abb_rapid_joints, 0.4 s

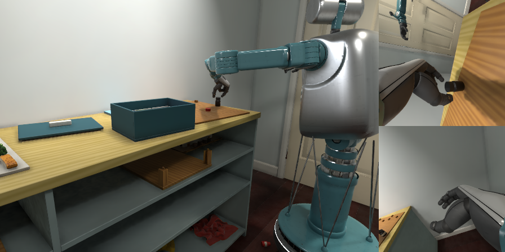R joints 114 95 -103 113 134 -27 25, 518 -329 1010, 19 88 -43, 98 -21 0, 48, tips 15 15 124, 24 78 126, 6 78 125. L joints 91 59 -81 95 110 -50 -83, 589 234 873, 49 -6 -87, 14 99 1, 25, tips 15 -19 125, 15 -75 125, 6 -43 75. Torso joints 198. Base. Camera -435 1174 1068, 78 -56 -27, -58 -81 2
T_ROB_R: MoveAbsJ [113.9,95.1,-102.6,112.9,133.5,-27.2,24.8], vmax, fine, tool0;
T_ROB_R: g_MoveTo 48.1;
T_ROB_R: Set_thumb [14.9,15.1,124.5];
T_ROB_R: Set_index [23.6,78.3,125.6];
T_ROB_R: Set_middle [6.2,78.2,124.8];
T_ROB_L: MoveAbsJ [90.5,59.2,-81.0,95.0,110.4,-49.9,-83.2], vmax, fine, tool0;
T_ROB_L: g_MoveTo 25.5;
T_ROB_L: Set_thumb [14.8,-18.5,124.5];
T_ROB_L: Set_index [15.3,-74.7,125.4];
T_ROB_L: Set_middle [6.0,-43.4,74.6];
Set_torso [198.0];
Set_base [0.0,0.0,0.0];

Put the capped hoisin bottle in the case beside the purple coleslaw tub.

T_ROB_R: g_MoveTo 48.6;
T_ROB_R: Set_thumb [14.9,15.2,124.5];
T_ROB_R: Set_index [23.8,77.7,125.8];
T_ROB_R: Set_middle [6.2,78.3,124.7];
T_ROB_L: MoveAbsJ [89.2,59.1,-81.1,94.9,110.0,-48.8,-83.9], vmax, fine, tool0;
T_ROB_L: g_MoveTo 14.4;
T_ROB_L: Set_thumb [14.9,-26.7,124.6];
T_ROB_L: Set_index [15.4,-67.4,125.4];
T_ROB_L: Set_middle [5.9,-44.2,73.9];
